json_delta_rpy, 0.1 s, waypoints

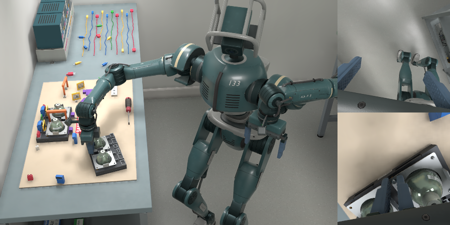R 520 -374 50, 0 0 -100, -82 -58 0, 13. L 365 316 323, 0 0 -100, 0 -100 0, 110. Base. Camera 1443 740 1339, -63 -48 -61, -60 80 -1

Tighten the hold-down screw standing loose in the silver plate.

{"right": {"position": {"x": -0.5, "y": -0.5, "z": 0.2}, "rotation": {"roll": 0.0, "pitch": 0.1, "yaw": 40.8}}, "left": {"position": {"x": 0.1, "y": 0.0, "z": 0.2}}, "base": {"forward": 0.0, "left": -0.1, "turn_left": 0.0}}
